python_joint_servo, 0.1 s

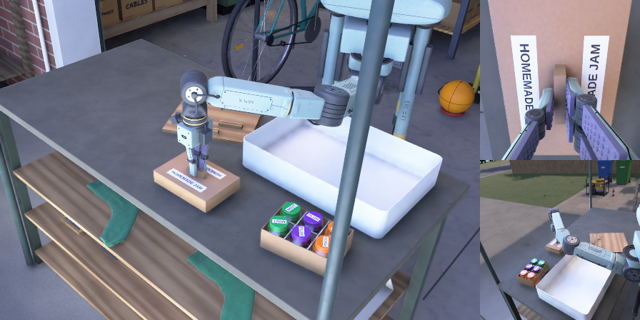R joints 6 104 85 60 79 101 44, 732 -385 84, 0 0 -100, -92 38 0, 11. Torso joints 604. Base. Camera 1828 72 957, -78 -24 -58, -31 95 3
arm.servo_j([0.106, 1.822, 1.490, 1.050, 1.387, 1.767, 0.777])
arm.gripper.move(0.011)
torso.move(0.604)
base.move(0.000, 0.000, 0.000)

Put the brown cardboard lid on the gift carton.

arm.servo_j([0.077, 1.875, 1.461, 1.021, 1.359, 1.822, 0.799])
arm.gripper.move(0.008)
